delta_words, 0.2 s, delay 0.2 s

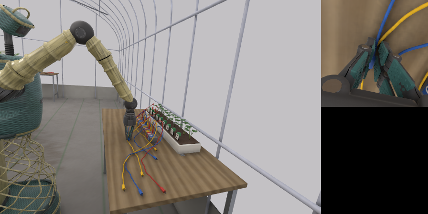R -174 477 1076, -1 100 -1, 96 1 27, 10. Base. Camera 498, 2 23 97, 100 -10 0

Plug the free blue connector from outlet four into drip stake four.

R right 4 up 40 near 3 tipaway 5 cw 3 tipright 2 close 10 B500500500
